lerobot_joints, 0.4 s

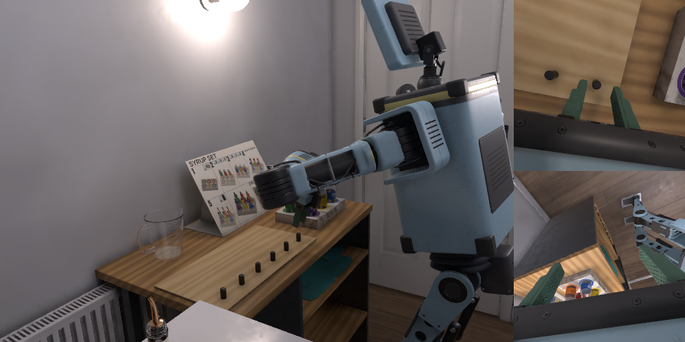R joints 145 93 -119 125 -72 93 129, 312 -393 1096, 2 25 -97, -100 8 0, 110. L joints 82 58 -88 137 51 -86 -92, 366 229 941, 33 3 -94, 13 -99 1, 36. Torso joints 493. Base. Camera -429 1278 1470, 66 -71 -26, -74 -67 -5
{"right_j1.pos": 145.1, "right_j2.pos": 93.1, "right_j3.pos": -118.5, "right_j4.pos": 125.1, "right_j5.pos": -72.4, "right_j6.pos": 92.7, "right_j7.pos": 129.4, "right_grip.pos": 100, "left_j1.pos": 81.8, "left_j2.pos": 57.8, "left_j3.pos": -87.9, "left_j4.pos": 136.8, "left_j5.pos": 51.2, "left_j6.pos": -85.8, "left_j7.pos": -92.0, "left_grip.pos": 32, "t1.pos": 493.2, "forward.pos": 0.0, "left.pos": 0.0, "turn_left.pos": 0.0}

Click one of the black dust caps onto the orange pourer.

{"right_j1.pos": 145.1, "right_j2.pos": 93.0, "right_j3.pos": -118.6, "right_j4.pos": 125.1, "right_j5.pos": -72.5, "right_j6.pos": 92.7, "right_j7.pos": 129.4, "right_grip.pos": 100, "left_j1.pos": 80.8, "left_j2.pos": 57.7, "left_j3.pos": -88.5, "left_j4.pos": 136.4, "left_j5.pos": 49.7, "left_j6.pos": -85.1, "left_j7.pos": -91.8, "left_grip.pos": 32, "t1.pos": 493.2, "forward.pos": 0.0, "left.pos": 0.0, "turn_left.pos": 0.0}
